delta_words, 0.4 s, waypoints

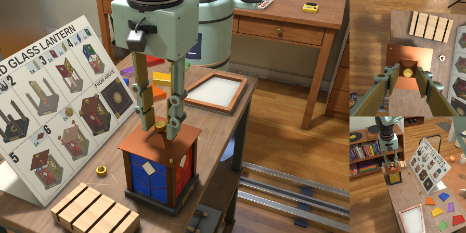R -32 420 550, 0 100 0, -88 0 48, 44. Camera 1472, -1 60 80, 100 1 0

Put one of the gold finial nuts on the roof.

R left 5 up 25 ccw 7 close 1
